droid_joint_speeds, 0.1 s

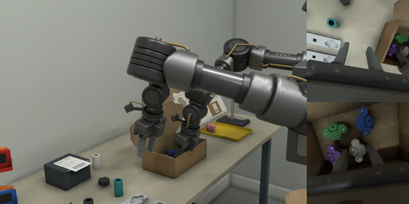R joints 100 -11 -120 82 -61 -4 5, 560 40 31, 31 -1 -95, -2 -100 0, 48. L joints 113 34 -117 108 -67 1 -17, 563 252 137, 24 0 -97, 0 -100 0, 44. Torso joints 675. Base. Camera -123 1111 607, 58 -77 -27, -80 -60 -3

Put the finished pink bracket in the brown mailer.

[0.23, 0.06, 0.17, 0.16, -0.15, 0.13, 0.07, 0.56, 0.01, 0.00, 0.00, 0.02, -0.01, 0.00, 0.02, 0.60, -0.001, 0.000, 0.000, 0.00]
